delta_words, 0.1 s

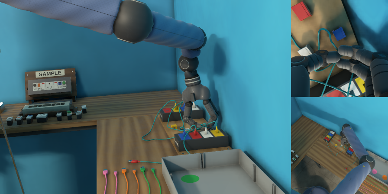R 195 502 1450, 18 98 -9, 90 -20 -38, 0, tips 0 -10 159, 15 6 161, -15 5 160. Base. Camera 537, -2 24 97, 100 6 0

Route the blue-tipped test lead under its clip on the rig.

R right 2 down 8 near 1 tipnear 1 ccw 1 tipright 3t500501498i500500499m500501499 B500500500
